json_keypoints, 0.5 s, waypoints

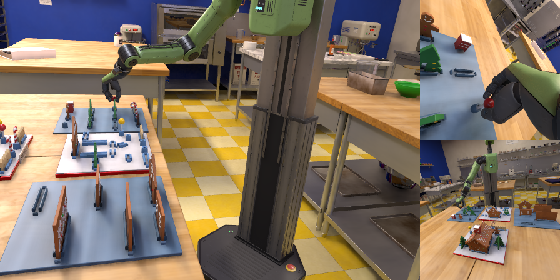R 402 -518 64, -20 -5 -98, 26 -96 0, 17, tips 15 30 124, 24 61 126, 6 62 125, -10 40 66. Base. Camera 1191 747 471, -69 -62 -36, -69 72 8
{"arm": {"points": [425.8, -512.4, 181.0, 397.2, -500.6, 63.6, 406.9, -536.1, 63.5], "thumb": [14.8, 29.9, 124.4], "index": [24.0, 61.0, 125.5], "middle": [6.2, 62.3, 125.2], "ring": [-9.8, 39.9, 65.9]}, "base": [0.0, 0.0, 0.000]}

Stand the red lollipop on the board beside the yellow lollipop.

{"arm": {"points": [425.9, -514.1, 191.2, 399.8, -508.5, 73.7, 403.9, -528.4, 73.6], "thumb": [15.8, 41.9, 122.4], "index": [22.6, 58.0, 123.5], "middle": [6.4, 54.8, 122.9], "ring": [-9.8, 40.5, 61.2]}}
